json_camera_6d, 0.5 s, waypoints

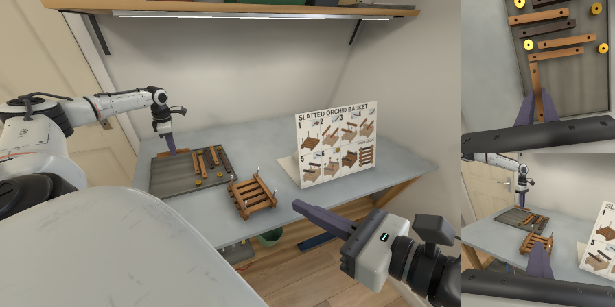R 167 129 374, -52 -16 84, 82 -37 43, 0. L -268 -10 721, 0 76 65, 30 62 -73, 17. Base. Head 43 40. Camera 520, 0 -77 -64
{"right": {"position": [0.167, 0.129, 0.374], "rotation": [-0.243, -0.916, -0.319, 0.822, -0.369, 0.434], "gripper": 0.000}, "left": {"position": [-0.268, -0.010, 0.721], "rotation": [0.954, -0.195, 0.227, 0.299, 0.618, -0.727], "gripper": 0.017}, "base": [0.000, 0.000, 0.000], "head": [0.751, 0.699]}

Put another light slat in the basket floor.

{"right": {"position": [0.167, 0.129, 0.374], "rotation": [-0.243, -0.916, -0.319, 0.822, -0.369, 0.434], "gripper": 0.000}, "left": {"position": [-0.176, -0.032, 0.644], "rotation": [0.947, -0.209, 0.246, 0.323, 0.611, -0.723], "gripper": 0.000}, "base": [0.000, 0.000, 0.000], "head": [0.750, 0.699]}
